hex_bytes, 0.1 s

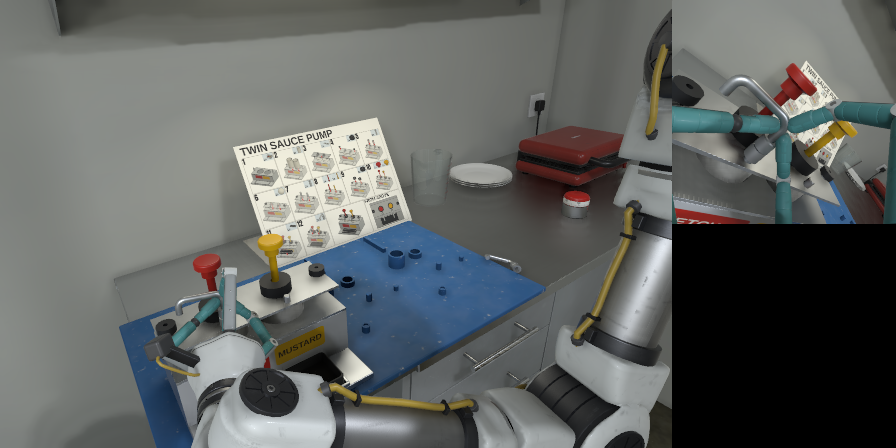R -180 340 517, -25 -3 97, 93 -27 23, 7, tips 0 -11 167, 9 5 167, -8 4 167. Base. Camera 525, -2 43 90, 100 6 0

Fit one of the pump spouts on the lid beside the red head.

7FA8007FC800800800FFF800800800800800800800800800800800800
